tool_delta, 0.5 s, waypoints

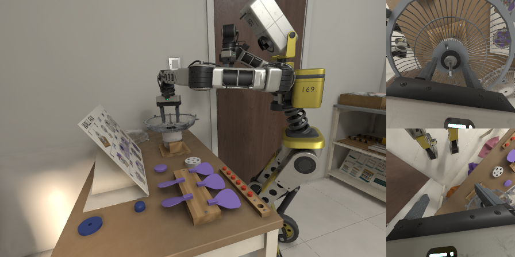R 178 29 976, 0 100 0, -39 0 -92, 110. L -125 213 912, 0 100 0, -98 0 17, 62. Base. Camera 371, -2 28 96, 100 6 0

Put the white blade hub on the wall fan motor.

R500500500 L546461438500500475500 B500500500
